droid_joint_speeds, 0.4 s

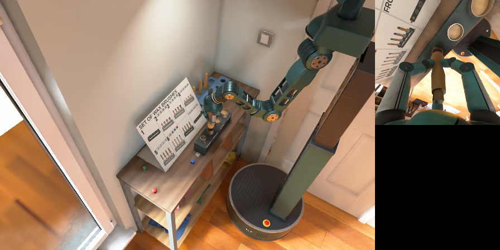R joints -37 11 122 -18 -96 -160, 401 199 175, 0 0 -100, -99 -15 0, 14, tips 0 -14 151, 14 8 151, -13 8 151. Torso joints 780. Base. Camera 18 1042 1233, 34 -54 -77, -84 -54 1

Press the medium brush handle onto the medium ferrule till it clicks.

[0.00, -0.06, -0.07, 0.00, 0.13, 0.04, 0.80, 0.000, 0.000, 0.000, 0.000, 0.002, 0.000, 0.000, 0.000, 0.000, 0.000, 0.000, 0.000, 0.000]
